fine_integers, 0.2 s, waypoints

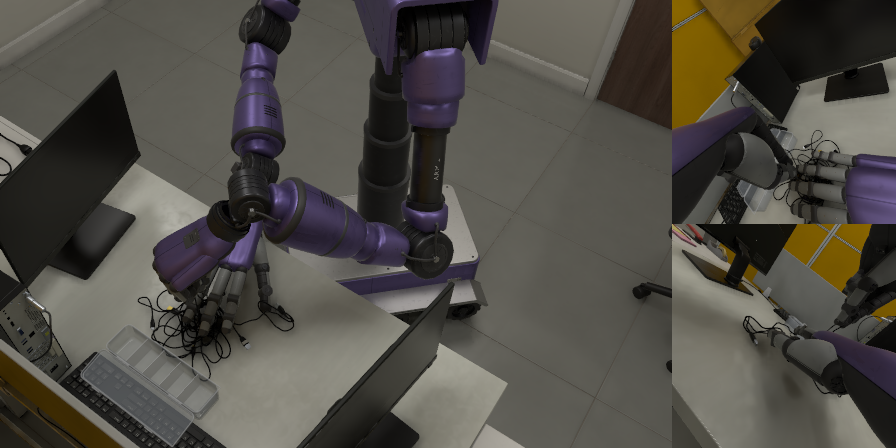R 511 479 703, 14 26 -96, 45 84 30, 85, tips 120 154 151, 60 256 162, 10 275 171, -40 259 163, -86 214 146. L 613 575 914, 0 0 -100, -99 -14 0, 0, tips 28 -67 219, 30 -87 219, 11 -79 109, -18 -75 98, -39 -73 89. Camera 471 1529 2286, -12 -62 -78, -98 17 2
51144,47927,70310,7305,29449,4429,8536,12022,15368,15141,6015,25561,16237,1005,27486,17066,-4031,25905,16342,-8563,21449,14648,61282,57459,91449,23701,-20574,6,0,2789,-6740,21876,2952,-8746,21888,1110,-7881,10950,-1778,-7484,9815,-3854,-7301,8913

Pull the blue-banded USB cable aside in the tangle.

51102,47921,70249,7297,29483,4358,8574,12068,15390,15164,6018,25561,16236,979,27459,17102,-3974,25842,16438,-8638,21751,14181,61264,57384,92259,23741,-20794,253,0,2961,-9931,20743,3459,-6059,20819,1113,-7850,10957,-1809,-7507,9755,-3762,-7276,8919
